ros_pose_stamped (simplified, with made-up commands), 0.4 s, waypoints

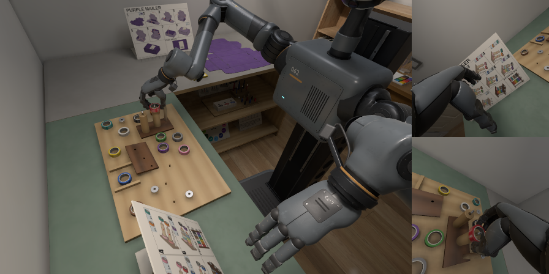R 563 -315 128, -5 -7 -100, 86 -51 -1, 37, tips 16 19 123, 26 73 125, 6 71 124, -13 42 57. L 499 322 269, 0 0 -100, -100 0 0, 96, tips 17 13 122, 29 -106 123, 6 -107 125, -18 -107 121. Base. Camera 707 388 660, -34 -62 -71, -90 44 5
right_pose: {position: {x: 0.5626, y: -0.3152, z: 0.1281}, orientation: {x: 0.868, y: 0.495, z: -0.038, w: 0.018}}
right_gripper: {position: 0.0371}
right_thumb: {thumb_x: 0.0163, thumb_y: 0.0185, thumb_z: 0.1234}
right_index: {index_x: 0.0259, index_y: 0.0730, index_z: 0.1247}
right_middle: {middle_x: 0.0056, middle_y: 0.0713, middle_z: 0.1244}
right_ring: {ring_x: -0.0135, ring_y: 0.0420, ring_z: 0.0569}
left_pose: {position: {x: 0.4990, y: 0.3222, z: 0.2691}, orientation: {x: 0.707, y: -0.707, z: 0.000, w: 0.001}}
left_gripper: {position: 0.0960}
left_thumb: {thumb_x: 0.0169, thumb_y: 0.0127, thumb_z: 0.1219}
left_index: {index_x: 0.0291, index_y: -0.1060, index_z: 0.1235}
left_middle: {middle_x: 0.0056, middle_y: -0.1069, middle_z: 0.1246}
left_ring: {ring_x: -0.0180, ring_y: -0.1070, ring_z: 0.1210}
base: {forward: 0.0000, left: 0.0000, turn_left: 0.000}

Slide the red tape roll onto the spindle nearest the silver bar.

right_pose: {position: {x: 0.5625, y: -0.3149, z: 0.0722}, orientation: {x: 0.868, y: 0.496, z: -0.036, w: 0.018}}
right_gripper: {position: 0.0230}
right_thumb: {thumb_x: 0.0178, thumb_y: 0.0305, thumb_z: 0.1212}
right_index: {index_x: 0.0259, index_y: 0.0671, index_z: 0.1237}
right_middle: {middle_x: 0.0056, middle_y: 0.0646, middle_z: 0.1226}
right_ring: {ring_x: -0.0132, ring_y: 0.0412, ring_z: 0.0574}
left_pose: {position: {x: 0.4987, y: 0.3220, z: 0.2689}, orientation: {x: 0.707, y: -0.707, z: 0.000, w: 0.001}}
base: {forward: 0.0003, left: 0.0000, turn_left: 0.000}
